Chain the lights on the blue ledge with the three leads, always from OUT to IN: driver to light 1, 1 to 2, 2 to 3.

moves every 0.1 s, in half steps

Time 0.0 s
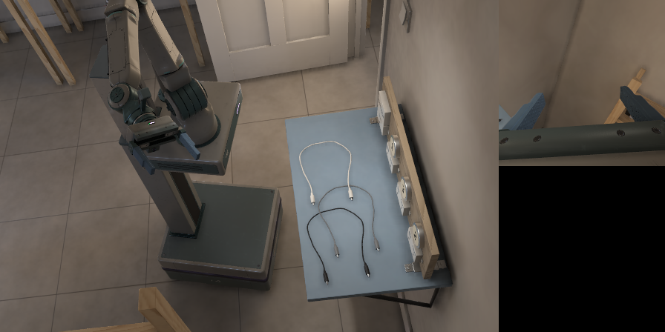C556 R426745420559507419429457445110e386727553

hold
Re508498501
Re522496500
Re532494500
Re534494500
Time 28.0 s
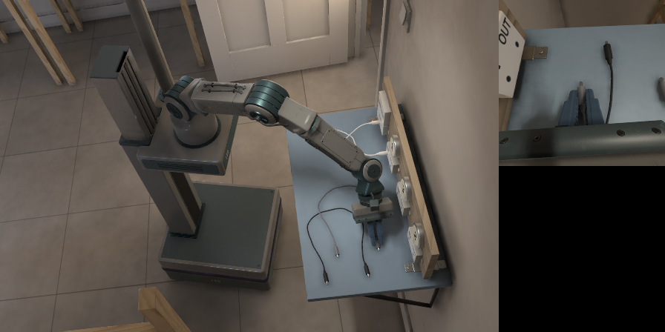C556 R546871422510575434401500485010e475773483

R504440526500480500500
R505432542500470500500
R506450550502464500500
R504476552502462502500
R504494552500462502500
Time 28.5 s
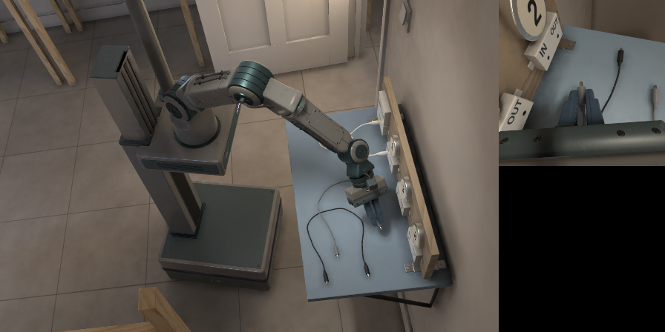C556 R547859434529575441410500456011e467759487

R504498554500462500500
R504498554500460498500
R502498554500460500500e476476504
R502498554502462500500
R502498552502462500500
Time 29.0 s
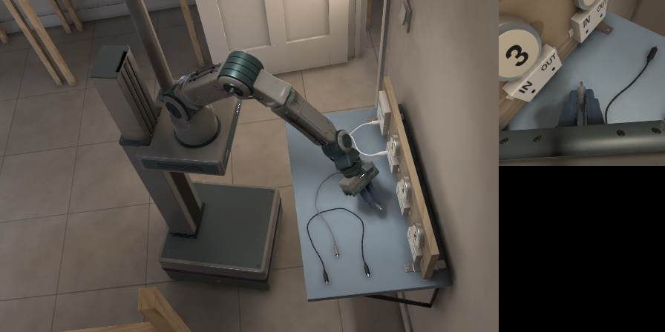C556 R548859448548575455432500427011e461752489

R502498554500460500500
R502498554500460500500
R502498556500460500500
R500498556502460500500
R500498556502462500500
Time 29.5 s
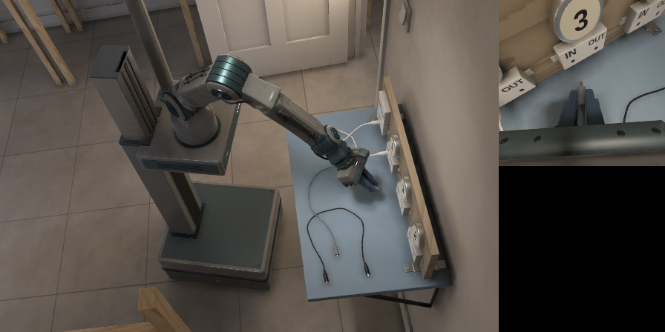C556 R548858463561575475463500407011e454749485

R500498554500462498500
R500500556500460498500
R500500554502460500500
R506508554502462500500
R512516551500466500500
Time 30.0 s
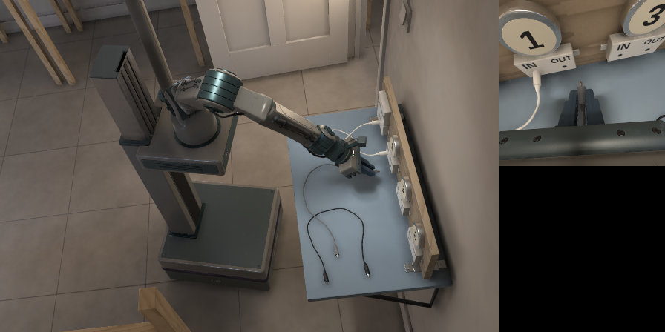C556 R549859478566575498498500400011e448752476

R523516536500476500500
R528510522500486500500
R519504511
R506502504500498500500
hold
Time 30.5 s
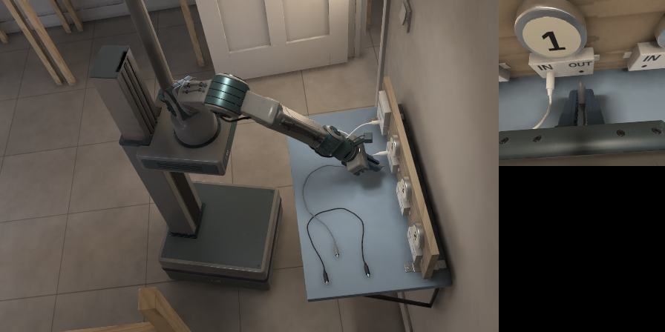C556 R553861483566575505507500400011e452755475

hold
R512502499
R524504496
R526502498
R520500501
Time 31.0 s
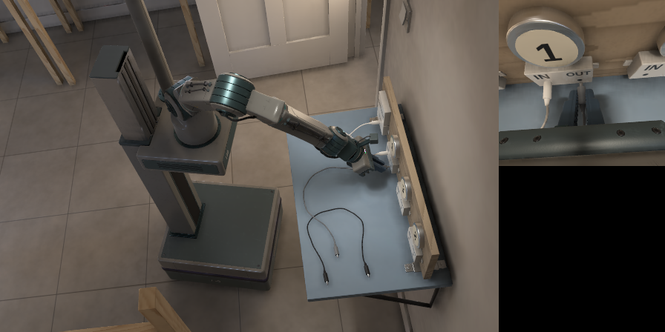C556 R557862482566575505507500400011e455756476

R518498503
R522500500
R526500500
R528500502
R524500500
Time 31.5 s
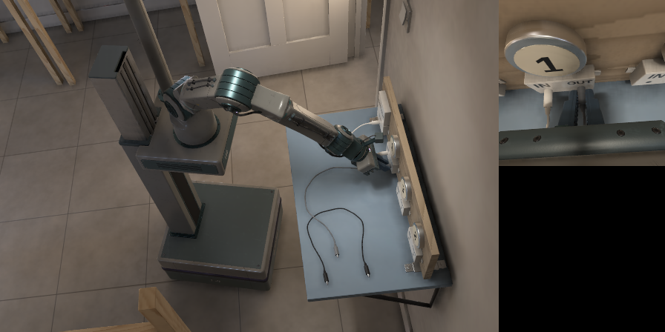C556 R560862483565576505507501400010e459757480

hold
R522498500
hold
hold
R510498499
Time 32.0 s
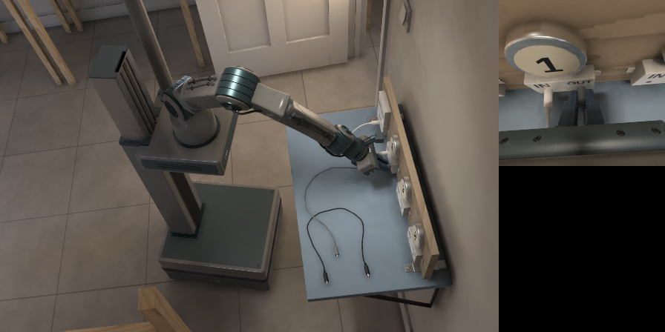C556 R560862483565576505507500400010e460756481

R500498498
R496498498
hold
R498498498
hold
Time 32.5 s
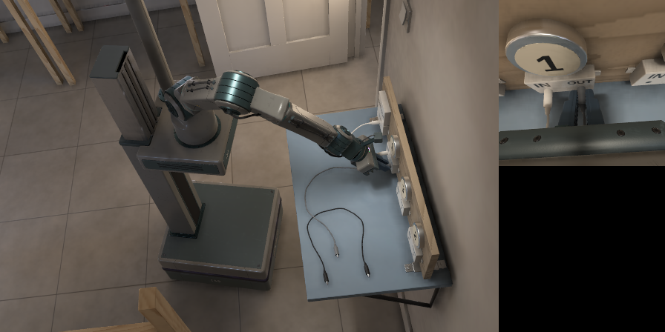C556 R560862483566575505507500400010e458757478

R498498498500500500515
hold
hold
hold
R498498500
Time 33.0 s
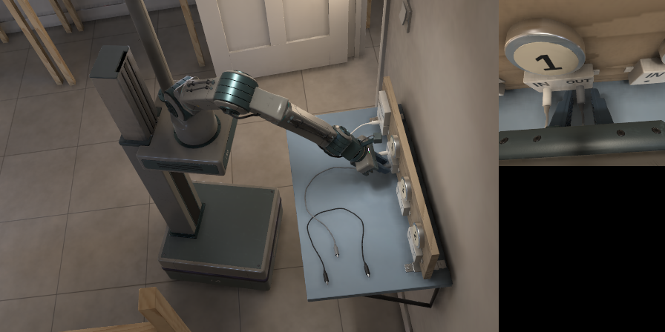C556 R560862482566575505507500400025e457757478

R488484499500506500500
R473468494500512498500
R459456487500522498500
R452454473500530498503
R455468461500534496500
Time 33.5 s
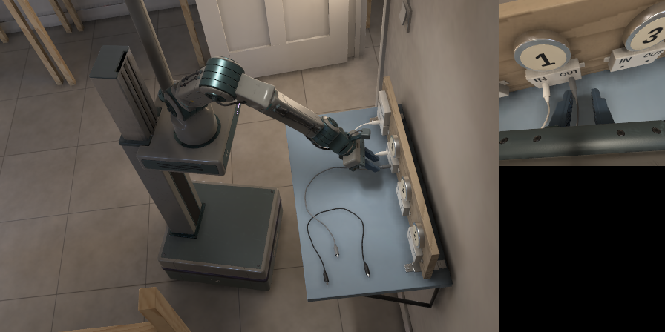C556 R550852478567574492489500401028e450748483

R460488451500538494500
R466500442499538492500e481496491
R468502444497538492500e487500491
R468502446495538492500e491500493
R466502444496538494500
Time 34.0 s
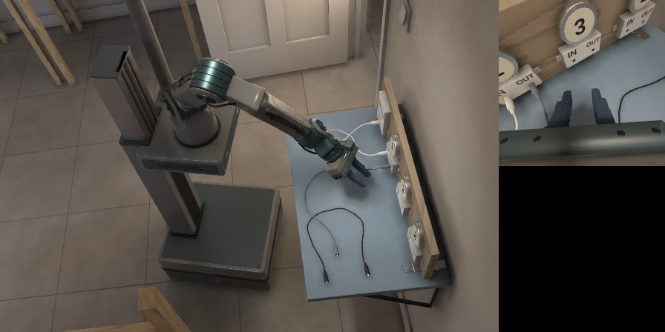C556 R541852463565568467455500411028e444746481

R466504442498538496503
R466502442498538498504
R464504444500538500500
R462504445502538502500
R462504445504538504500
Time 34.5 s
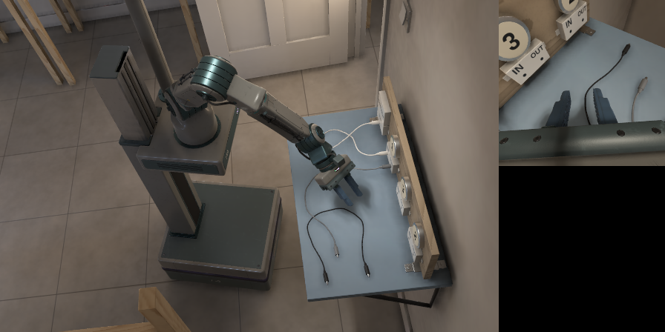C556 R531853448550568447427501432032e445746482

R462504447504538506500
R462504449504538506500
R462504449506538506503
R462510447506538504500
R462518447506536504500
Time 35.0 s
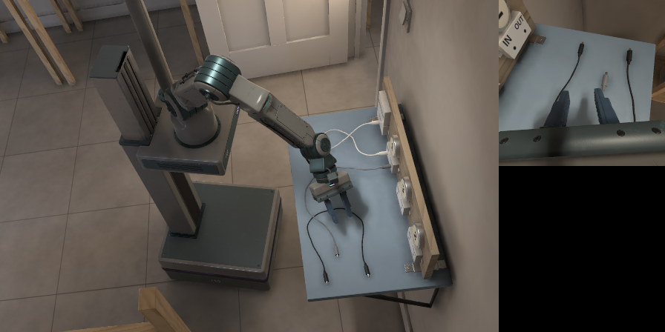C556 R521855433526573437408501462035e447747483

R466534446504534502500
R472548446502532502500e519542463
R479548455500526502500e520542465
R486538469500516500500
R493520486
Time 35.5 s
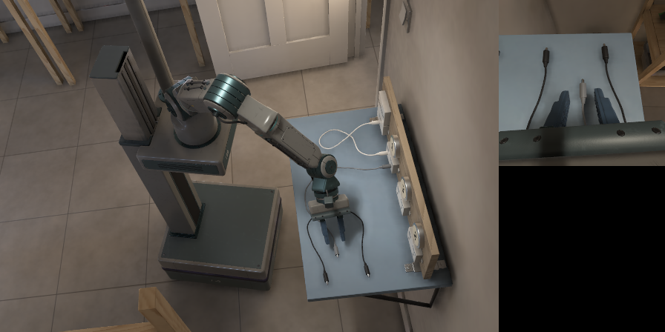C556 R515866422511575434401500484035e452756475

R500506498500502500500
hold
hold
hold
hold
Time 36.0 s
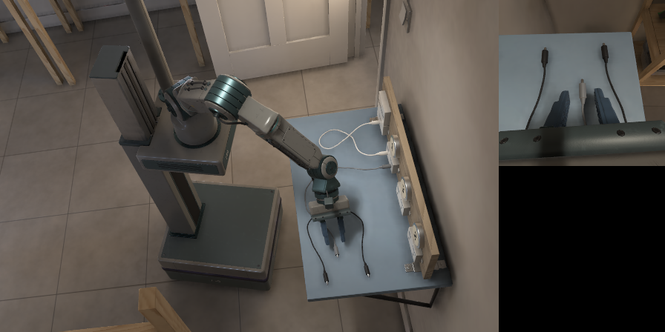C556 R515866422511575434401500484035e452756475

R499512490500504500491
R501524480500506500489
R503530480
R503526488498502500500
R502520494
